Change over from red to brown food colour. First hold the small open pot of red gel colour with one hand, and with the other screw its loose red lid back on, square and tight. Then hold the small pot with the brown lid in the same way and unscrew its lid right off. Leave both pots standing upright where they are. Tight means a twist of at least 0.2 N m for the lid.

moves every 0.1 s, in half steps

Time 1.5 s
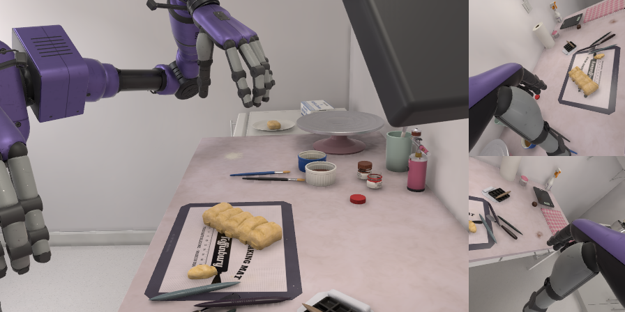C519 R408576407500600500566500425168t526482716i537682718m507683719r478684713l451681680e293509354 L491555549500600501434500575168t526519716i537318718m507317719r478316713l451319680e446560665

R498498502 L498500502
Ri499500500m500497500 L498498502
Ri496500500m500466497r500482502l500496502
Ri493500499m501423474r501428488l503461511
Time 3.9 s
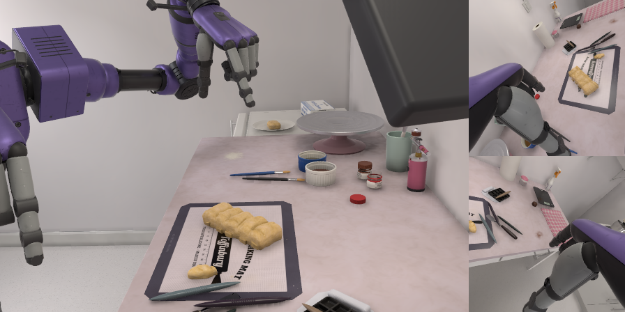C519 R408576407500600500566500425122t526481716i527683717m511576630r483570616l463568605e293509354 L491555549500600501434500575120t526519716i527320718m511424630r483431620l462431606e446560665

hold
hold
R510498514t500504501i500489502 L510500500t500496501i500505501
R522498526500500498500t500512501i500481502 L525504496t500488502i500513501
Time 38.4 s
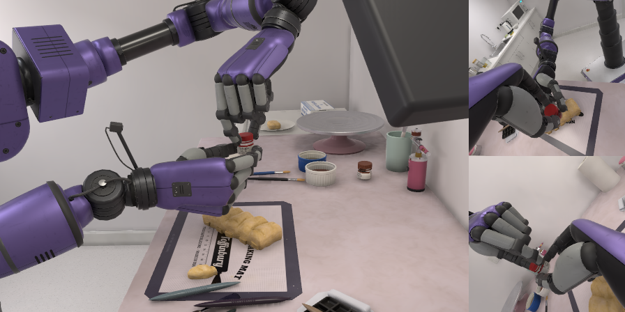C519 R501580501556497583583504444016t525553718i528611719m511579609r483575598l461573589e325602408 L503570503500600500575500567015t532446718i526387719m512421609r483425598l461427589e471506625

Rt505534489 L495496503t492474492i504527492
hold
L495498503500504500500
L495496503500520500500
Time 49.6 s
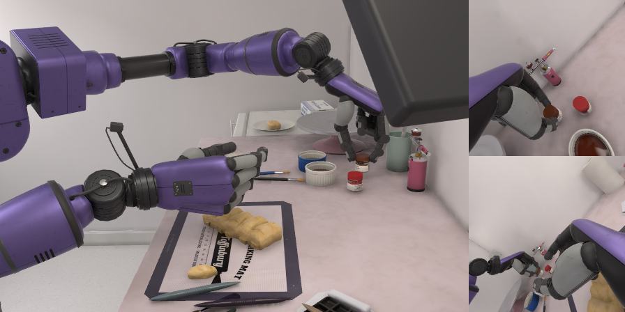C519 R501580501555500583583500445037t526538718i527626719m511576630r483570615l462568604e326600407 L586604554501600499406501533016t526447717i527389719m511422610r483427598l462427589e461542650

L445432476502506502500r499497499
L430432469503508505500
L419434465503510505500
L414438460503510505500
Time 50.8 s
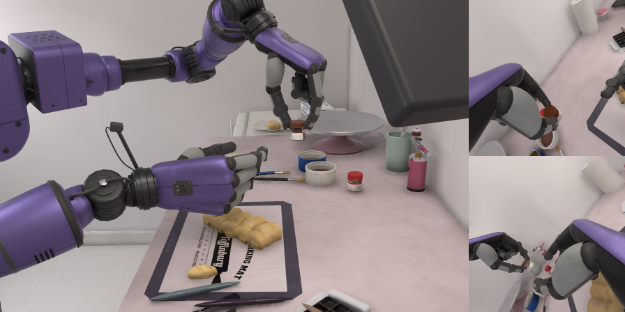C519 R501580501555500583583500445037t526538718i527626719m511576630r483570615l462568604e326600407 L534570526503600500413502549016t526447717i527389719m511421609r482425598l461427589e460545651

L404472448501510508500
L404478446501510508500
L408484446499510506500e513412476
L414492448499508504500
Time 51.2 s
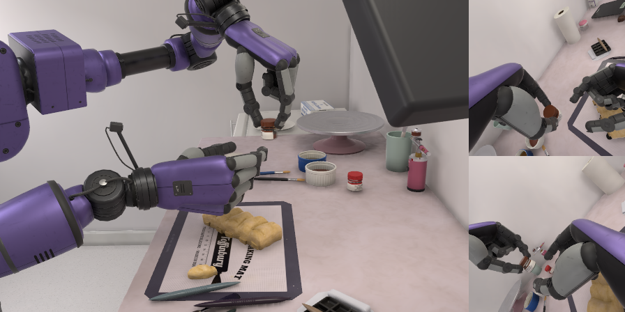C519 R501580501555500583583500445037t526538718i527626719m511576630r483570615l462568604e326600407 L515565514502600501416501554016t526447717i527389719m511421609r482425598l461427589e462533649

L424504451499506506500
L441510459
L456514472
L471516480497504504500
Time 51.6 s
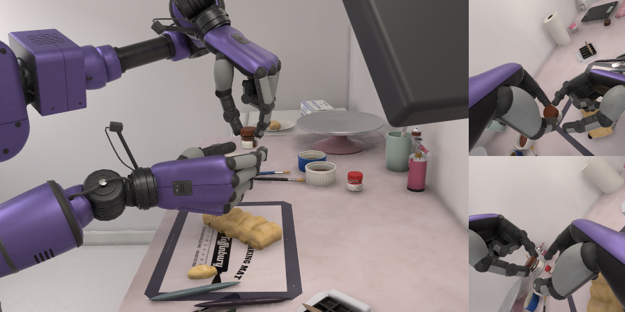C519 R501580501555500583583500445037t526538718i527626719m511576630r483570615l462568604e326600406 L504568505501600501417500555016t526447717i527389719m511421609r482425598l461427589e463522646

R497498504 L482514487
Lt504476493
hold
hold
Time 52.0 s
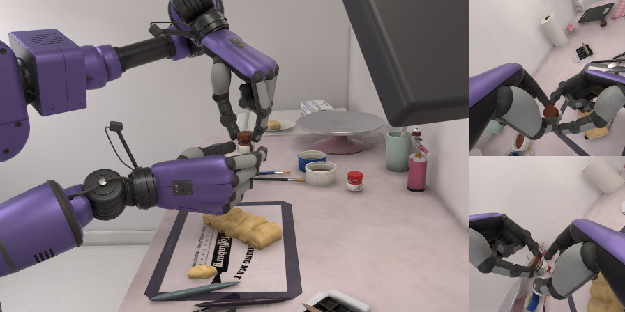C519 R501580501555500583583500445037t526538718i527626719m511576630r483570615l462568604e326600406 L503570504500600501417500556016t527447717i527389719m511421609r482425598l461427589e463521645

L498498502498500502500
Rt500511500i499493500 L496498501
R497498504498500500500t500515500i499489500
Rt500514500i500489500
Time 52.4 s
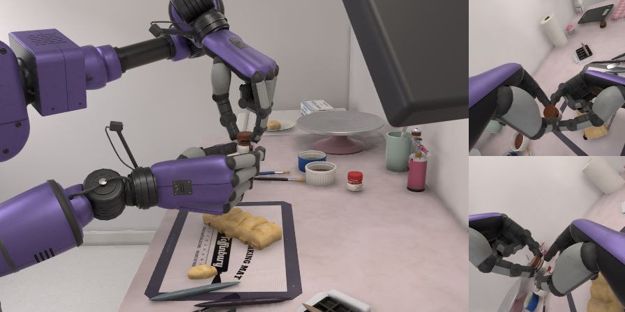C519 R501580501555500583583500445025t526547718i526621719m511576630r483570615l462568604e326600406 L502570503499600500417500556016t528447717i527389719m511421609r482425598l461427589e463522645

Rt500511500i501488500
Rt500498500i501488500
Rt501508497i501494498m500500499r500500499l501500499 L497498504
R500498502t502521493i502485494m500500495r500500495l501501495
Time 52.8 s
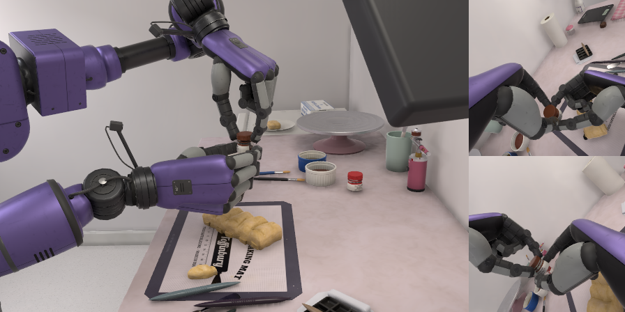C519 R501580501555500583583500445018t526550718i527612719m511576629r483570615l463568604e326600406 L502570503500600500417500556016t528447717i527388719m511421609r482425598l461427589e463522646

Rt503535490i504476491m500499494
Rt503533490i504474491m500499494r500500495l501501496
Rm500500494r500501495l501501496
Rt503531490i503473491m500500494r500501495l501501496
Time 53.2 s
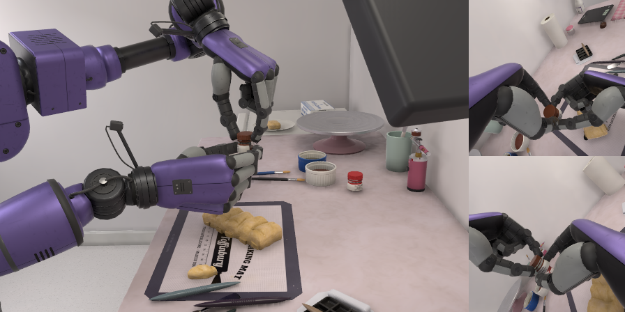C519 R501580501555500583583500445015t526553717i528613719m511576621r483571608l463570597e326600406 L502570503500600500417500556016t527447717i527388719m511421609r482425598l461427589e463522646

Rm500500495r500501495l501501496 L497498504500488500500
Rm500500495r500501495l500501496 L497498504500470500500
Rm500500495r500501495l500501496 L495496503500452500500e511394441
Rm500500495r499501495l500501496 L495496503502436500500
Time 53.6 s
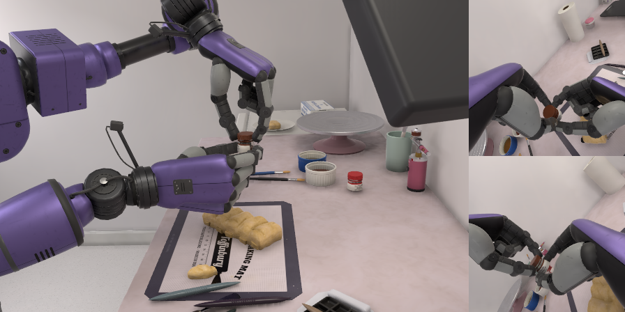C519 R501580502555500584584500445015t526553717i526613719m512576614r483572601l462572592e326599406 L502570503499600498405500532016t522447716i528388719m511421609r482425598l461427589e464515642

Rt503530491m500501496r499502496l500501497 L495496503504428501500e514350393
L496496501506426501500
Rt504530491m500502498r500503498l500501499 L496496499506426501500
L498496500508422503500
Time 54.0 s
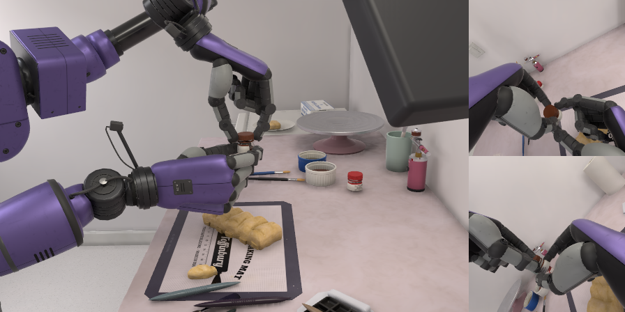C519 R501580501555501584584499445016t525553717i526613718m512578610r483574598l461573589e326599406 L502570503500600497403499475016t527447717i527388719m511421609r482425598l461427589e465490625

L498496502508422503500e506400345
L496496499506434503500e499418360
L496496501506452501500e487426384
R497496504 L496494501506478501500
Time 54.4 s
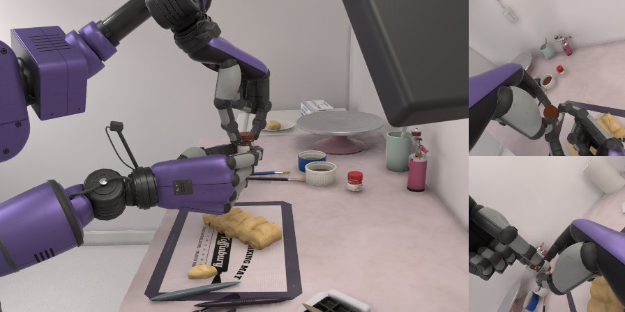C519 R501580501555500583583499445016t525553717i526613718m512578610r483575598l461573589e326600406 L502570503500600499425499434016t528447717i527388719m511422609r482425598l461427589e463472603

L496494501504496501500
L499496504
hold
Lt502484496i502515496
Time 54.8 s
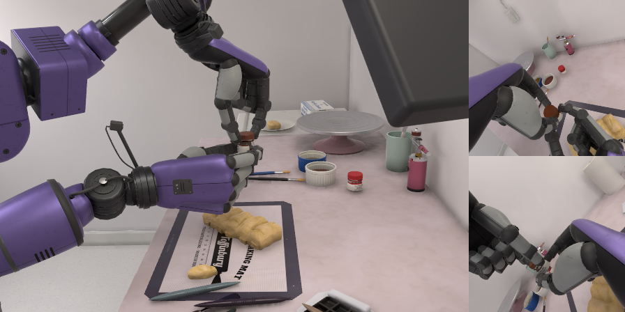C519 R501580501555500583583500445016t525553717i526613718m512578610r483575598l461573589e326600406 L502570503499600500424499435016t528447717i527388719m511422609r482425598l461427589e463470601

Lt500496499i500504499l500500501
Lt500501500i500499500l500500501
Lt500502500i500498500l501500500
Lt500503500i500497500l501500500
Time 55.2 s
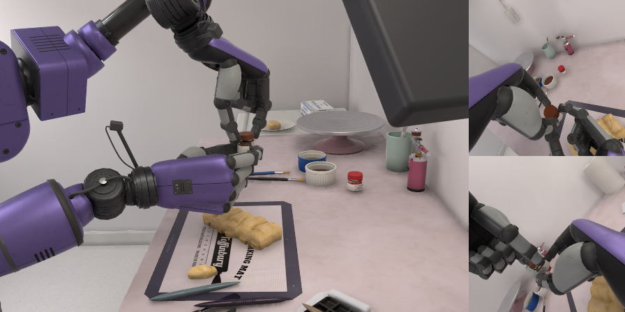C519 R501580501555500583583500445016t525553717i526613718m512578610r483575598l461573589e326600406 L502569503499600500424499435020t528449717i527386719m511422609r482424598l461427589e463470601

Lt500506500i500495500m500501502r500501501l501501501
Lt499508500i500493500m500502508r501504505l501503505
Li499495500m500501510r501506508l502505507
Lt499504501m500500511r500503511l502502509
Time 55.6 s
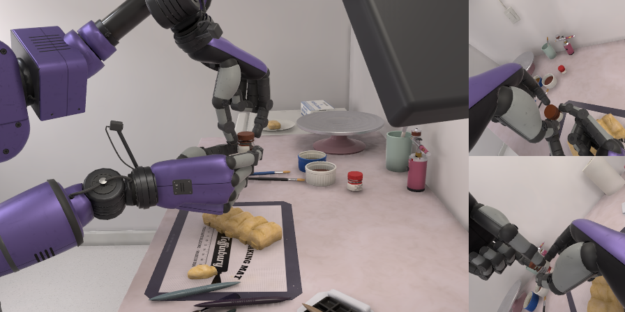C519 R501580501556500583583500444016t526553717i526613718m512578610r483575598l461573589e326600406 L502569503499600500424499435030t527457717i527379719m511423618r483430605l462432595e463470601

Li499499501m500500505l501501505
L498498502500506500500m500500504r500500504l501500503
L498498502500526500500m500500504r500500504l500500503
L499498504498548500500r500500504l501500503
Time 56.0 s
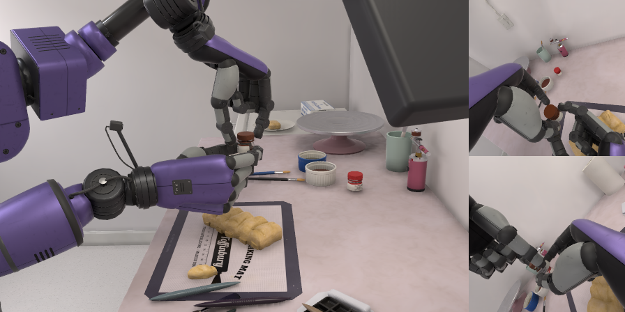C519 R501580501556500583583500444016t526553717i526613718m512578610r483575598l461573589e326600406 L502569503499600501416499446032t526459718i526377720m511424624r483430613l462432601e462471604

L499496506498566500500m500500504l501500503
L497496506496576499500m500500504r500500502l501500503
L497498504496576499500m500500504
L497498504496572497500l500500501
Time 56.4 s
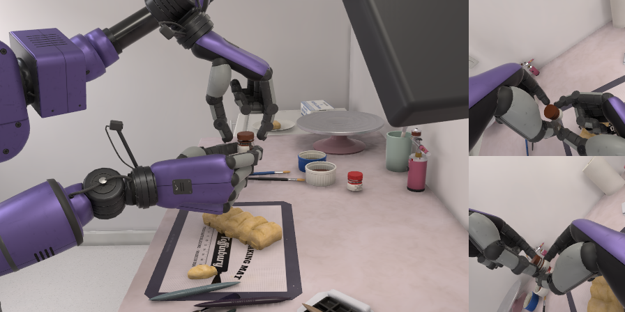C519 R501580501556501583583500444016t526553717i526613718m512578610r483575598l461573589e326600406 L502569503499600502400499494032t526459718i526377720m511424628r483430615l463432604e463486626

L497498504494568499500
L497498504494566499500
L497498506494566499500
L499498504494564499500
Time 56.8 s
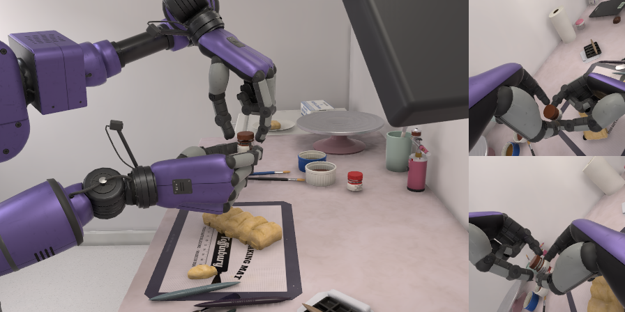C519 R501580501556501583583500444016t526553717i526613718m512578610r483575598l461573589e326600406 L502569503500600501415499552032t526459718i526377720m511424629r483430616l463432604e463512643

L499498504496562501500
L499498504496562501500
L499498504496562501500
L499498504496560501500
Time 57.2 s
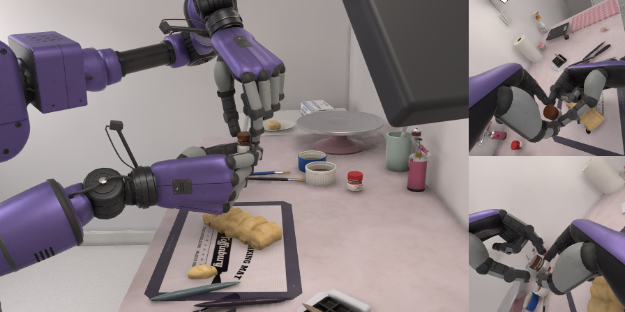C519 R501580501556501583583500444016t526553717i526613718m512578610r483575598l461573589e326600406 L502569503500600502451499587032t526459718i526377720m511424629r483430616l463432604e462529648

L499498504494560501500
L499498504496558501500
L499498504496558501500e510446477
L498496502496558501500
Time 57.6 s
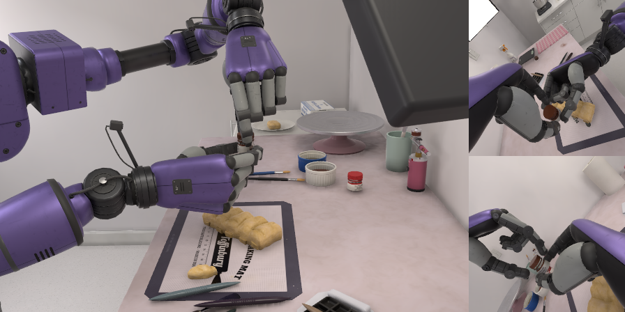C519 R501580501556500583583500444016t526553717i526613718m512578610r483575598l461573589e326600406 L502569504501600500491500600032t526459718i526377720m511424629r483430616l463432604e463529648

L498498502498558502500
L499498504500558502500
L500496502500558502500
L498496502500562502500e533416410
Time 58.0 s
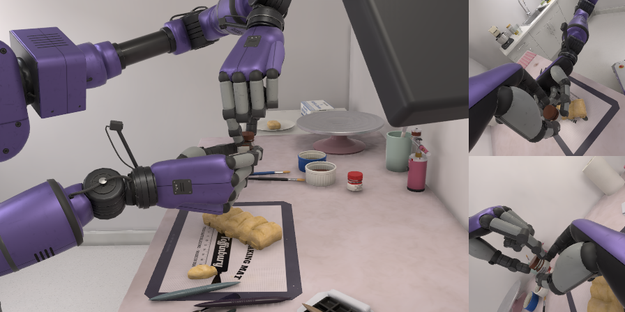C519 R501580501556501583583500444016t526553717i526613718m512578610r483575598l461573589e326600406 L502569504501600499544501590032t526459718i526377720m511424629r483430616l463432604e465515640

L498498502500566502500
L496500499502570502500
L496498499504576501500
L496498497504582499500
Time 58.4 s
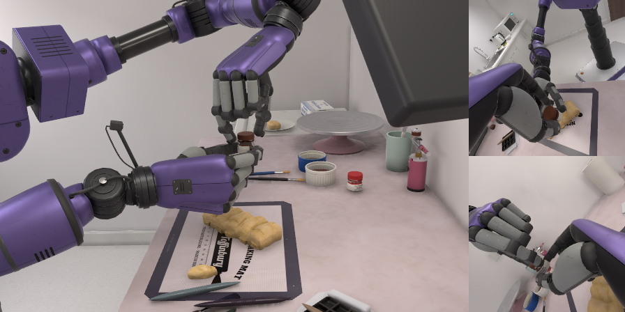C519 R501580501556501583583500444016t526553717i526613718m512578610r483575598l461573589e326600406 L502569504500600497587502550032t526459718i526377720m511424629r483430616l463432604e471503623

L496498497504582499500
L496500499506576499500
L496500499507564497500
L496498499507548497500
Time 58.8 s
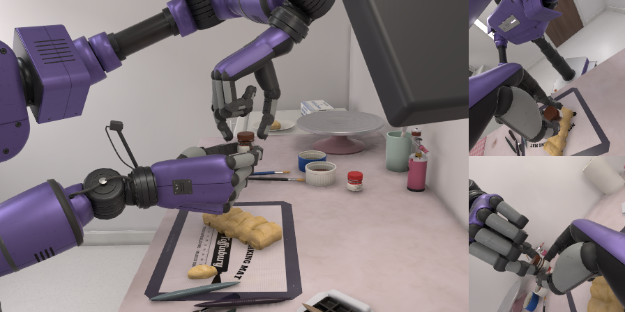C519 R501580501556500583583500444016t526553717i526613718m512578610r483575598l461573589e326600406 L502569503499600496600501497032t526459718i526377720m511424629r483430616l463432604e476496602

L496498501507526497500
hold
hold
hold
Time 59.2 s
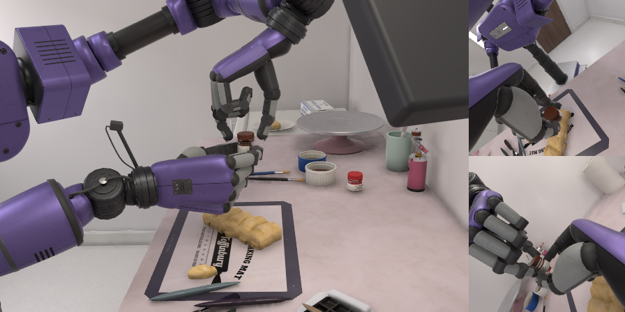C519 R501580501555500583583500445016t526553717i526613718m512578610r483575598l461573589e326600406 L502569503500600498599500490032t526459718i526377720m511424629r483430616l463432604e476494597

L496496499504498501500t500495500i500507500
L494496497504498499500t500487500i501514500
L496496497504500499500t500487500i501514500
Lt500495500i500508499
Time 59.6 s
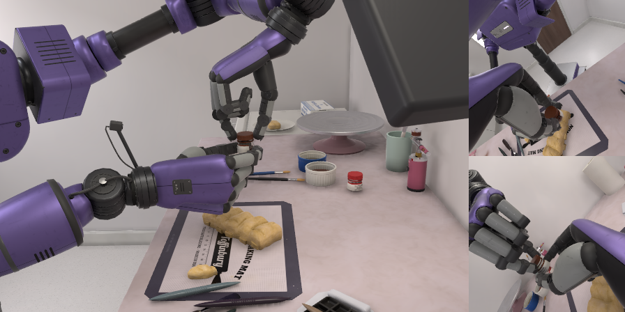C519 R501580501555500583583500445016t526553717i526613718m512578610r483575598l461573589e326600406 L502568502500600501600500490018t526450719i527388721m511424630r483430616l463432604e476493595

Lt500497498i500505498
Lt501492497i501510497m500500496r500499496l501499496
L497498504t501485496i502514496m500501494r500500495
Lt501484496r500500495l501499495
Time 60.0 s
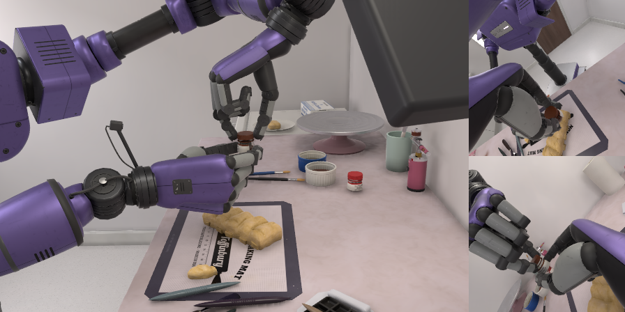C519 R501580501555500583583500445016t526553717i526613718m512578610r483575598l461573589e326600406 L502568503500600501600500490017t526451718i527390720m511424625r483430611l463431601e476493595

Lt501484496i502514496m500500494r500500495l501499496
Lm500500494r500499495l501499496
L497496504500496500500m500500494r500499495l501499496
L497496504500478500500m500500495r499499495l500499496
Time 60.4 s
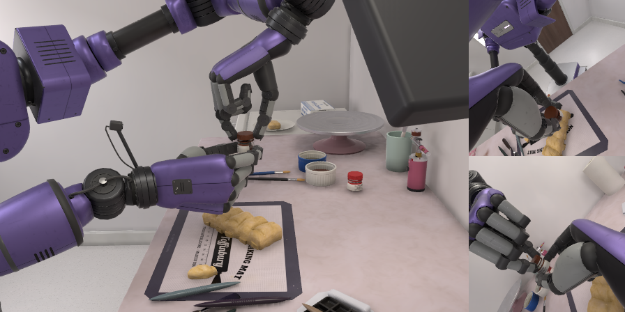C519 R501580501555500583583500445016t526553717i526613718m512578610r483575598l461573589e326600406 L502568503500600501600500492017t526450717i527390720m512424619r483429606l463429596e476493595

L497496504498456500500m500500495r499499495l500499496
L497496504498436500500t502485497m500500495r499499495l500499496
L497494504496424499500m500499495l500499496
L497494506496418499500r500498497l500499497
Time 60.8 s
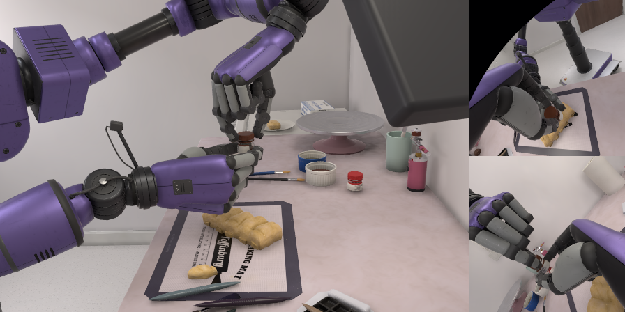C519 R501580501555500583583500445016t526553717i526613718m512578610r483575598l461573589e326600406 L502569502501600504590498543018t525451718i527390719m512423612r483428600l462428590e474496609

L497494506494416499500t503484496m499498498
L497494506492420499500m499498498r499497499
L497494506492426499500
L497494506492430499500
